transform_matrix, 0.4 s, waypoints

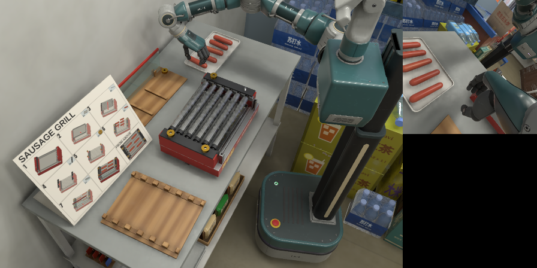R 561 -257 123, 1 1 -100, -100 4 -1, 38, tips 15 21 124, 21 73 125, 4 73 125, -12 74 122, -28 75 109. Base. Camera 382 955 1196, 8 -61 -79, -99 -13 1
matrix: -0.036 -0.999 0.006 0.561 -0.999 0.036 0.014 -0.257 -0.014 -0.005 -1.000 0.123; gripper: 0.038; thumb: 0.015 0.021 0.124; index: 0.021 0.073 0.125; middle: 0.004 0.073 0.125; ring: -0.012 0.074 0.122; little: -0.028 0.075 0.109
base: 0.000 0.000 0.000

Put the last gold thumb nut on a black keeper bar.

matrix: 0.687 -0.727 0.007 0.612 -0.727 -0.687 0.002 -0.269 0.004 -0.006 -1.000 0.098; gripper: 0.037; thumb: 0.015 0.020 0.124; middle: 0.004 0.073 0.124
